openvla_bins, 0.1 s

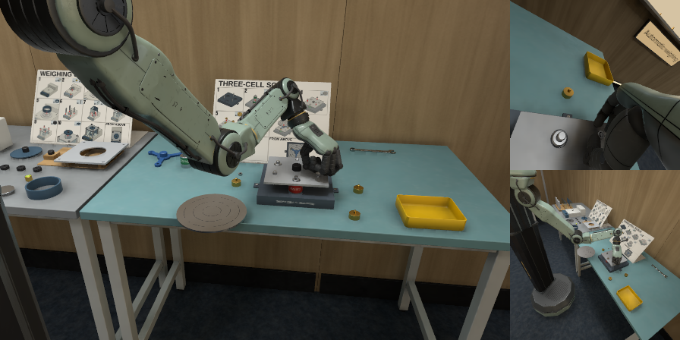R 191 14 1091, -1 90 43, 82 25 -52, 5, tips 22 39 128, 24 74 131, 8 52 90, -13 48 80. Base. Camera 1405, 0 -90 -44

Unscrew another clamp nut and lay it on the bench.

125 130 125 128 128 128 11 128 128 128 128 128 128 128 128 128 128 128 128 128 128 128
